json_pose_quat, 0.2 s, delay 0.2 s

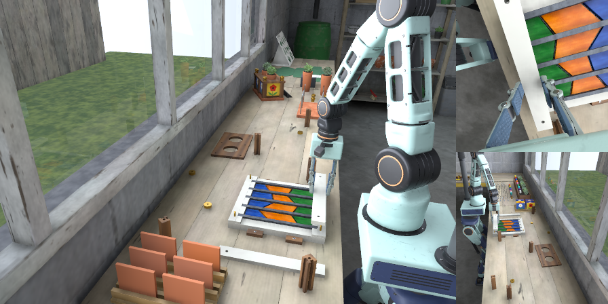R 210 -235 93, 0 0 -100, 100 1 0, 39. Base. Camera 247 823 708, 23 -87 -43, -96 -26 1
{"arm": {"position": [0.210, -0.235, 0.093], "rotation": [0.002, 0.704, 0.711, 0.000], "gripper": 0.039}, "base": [0.000, 0.000, 0.000]}

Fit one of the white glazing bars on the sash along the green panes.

{"arm": {"position": [0.198, -0.236, 0.080], "rotation": [0.002, 0.707, 0.708, 0.000], "gripper": 0.030}}
